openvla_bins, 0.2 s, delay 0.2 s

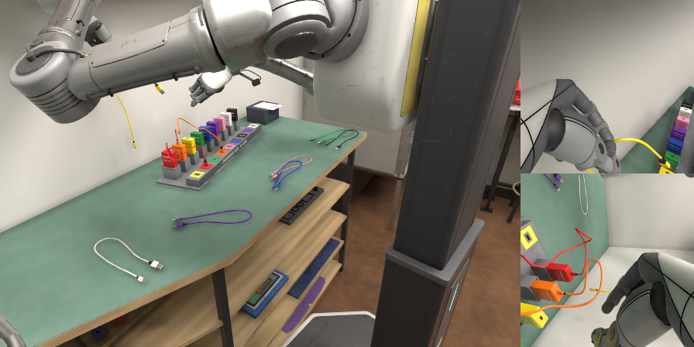R -206 -237 1106, -64 42 64, -47 44 -76, 11, tips 15 31 135, 17 70 136, 7 47 80, -11 44 71. L -399 -327 958, 45 64 62, 47 42 -78, 0, tips 19 -45 122, 20 -56 124, 7 -48 68, -11 -46 60. Base. Camera 1373, -4 -88 -48

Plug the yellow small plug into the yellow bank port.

128 128 128 128 128 128 25 128 128 128 128 128 128 128 128 128 128 128 128 147 110 149 129 128 121 0 128 128 128 128 128 128 128 128 128 128 128 128 128 128 128
